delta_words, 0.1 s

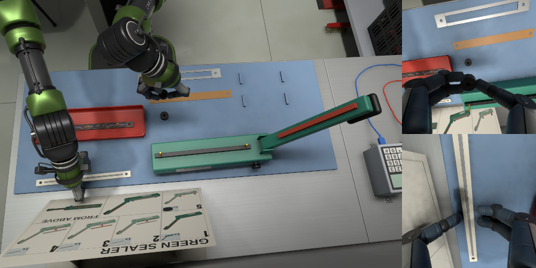R -274 883 157, 0 100 1, -12 -1 99, 23, tips 0 -21 129, 12 20 131, -12 20 131. L -52 748 355, -1 100 1, 99 1 -14, 16, tips 0 18 129, 12 -16 130, -12 -15 130. Base. Camera 1756, 6 95 32, 100 -6 0

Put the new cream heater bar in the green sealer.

R down 1 tipaway 0 close 1t500500501i500500500m500500500 L right 0 close 15t500493497i500508496m500506497 B500500500
